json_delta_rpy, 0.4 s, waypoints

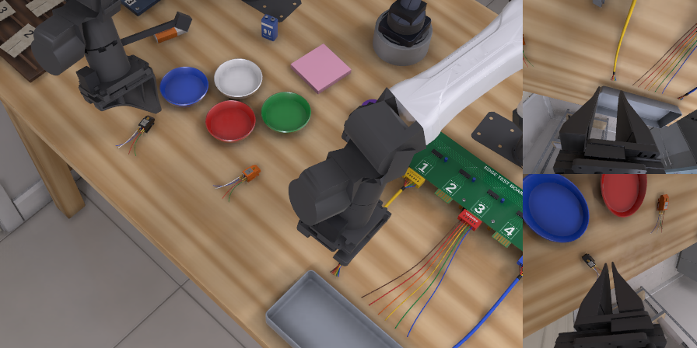R 407 -211 72, 13 37 -92, 13 91 39, 8. L 399 166 92, 18 -7 -98, 2 100 -7, 32. Camera 844 383 1051, -39 -33 -86, -63 78 -1

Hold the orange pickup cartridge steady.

{"right": {"position": {"x": -12.8, "y": 79.2, "z": -32.8}, "rotation": {"roll": 22.9, "pitch": -4.0, "yaw": -8.3}}, "left": {"position": {"x": -23.9, "y": -147.9, "z": -14.3}, "rotation": {"roll": -1.0, "pitch": -12.1, "yaw": -5.9}}}
